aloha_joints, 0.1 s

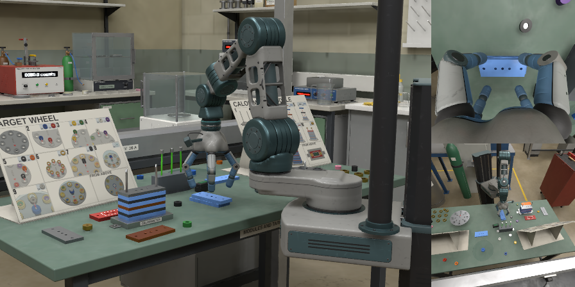R joints 0 39 2 131 0 47 31, 444 -173 923, 0 0 -100, 34 -94 -1, 90, tips 0 -55 157, 53 0 157, 0 54 157, -54 0 157. Torso joints 582. Base. Camera -112 1550 1342, 30 -94 -16, -95 -30 1
[-0.008, 0.683, 0.042, 2.282, 0.000, 0.824, 0.550, 0.56, 0.000, -0.055, 0.157, 0.053, 0.000, 0.157, 0.000, 0.054, 0.157, -0.054, 0.000, 0.157, 0.582, 0.000, 0.000, 0.000]

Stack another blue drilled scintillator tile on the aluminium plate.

[-0.006, 0.685, 0.108, 2.327, 0.000, 0.710, 0.545, 0.48, 0.000, -0.051, 0.157, 0.048, 0.000, 0.156, 0.000, 0.049, 0.156, -0.049, 0.000, 0.156, 0.582, 0.000, 0.000, 0.000]
